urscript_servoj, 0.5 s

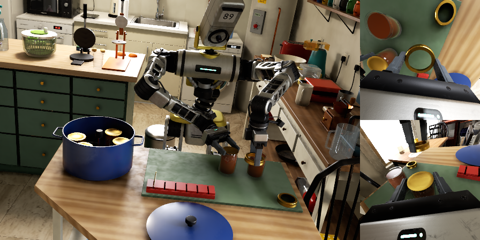R joints 84 10 -123 112 -17 -69 -63, 446 104 109, 79 57 -22, 59 -81 -1, 65. L joints 109 18 -125 60 -63 79 126, 571 177 153, -1 9 -100, 100 3 -1, 72. Torso joints 447. Base. Camera 1859 -167 817, -92 4 -39, -1 99 12
servoj([1.4704, 0.1771, -2.1476, 1.9522, -0.2937, -1.2002, -1.1072]) # right
rq_move(105) # right
servoj([1.9009, 0.3062, -2.1849, 1.0495, -1.1007, 1.3750, 2.1937]) # left
rq_move(88) # left
set_torso([0.447])
set_base([0.000, 0.000, 0.0000])

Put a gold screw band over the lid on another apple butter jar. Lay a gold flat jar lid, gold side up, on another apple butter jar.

servoj([1.4640, 0.1762, -2.1497, 1.9474, -0.3032, -1.2012, -1.1027]) # right
rq_move(65) # right
rq_move(109) # left
